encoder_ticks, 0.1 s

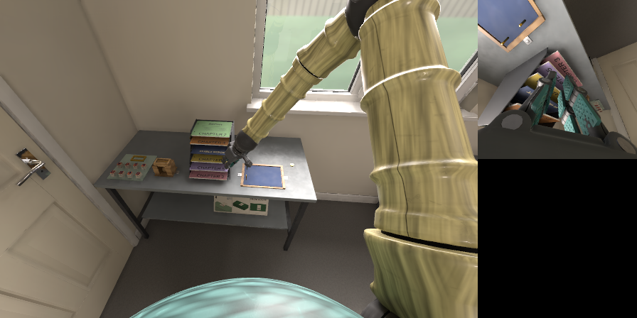R joints 129 14 19 112 38 8 -67, 771 -88 188, 42 29 -86, -43 90 10, 16. Torso joints 694. Base. Head -11 43. Camera 131 -16 808, 72 -14 -68, -19 -98 0
3511,2210,2267,3325,2482,2140,1285,16,694,0,0,2048,1921,2537

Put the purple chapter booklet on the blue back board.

3493,2236,2278,3309,2511,2097,1318,16,694,0,0,2048,1922,2536
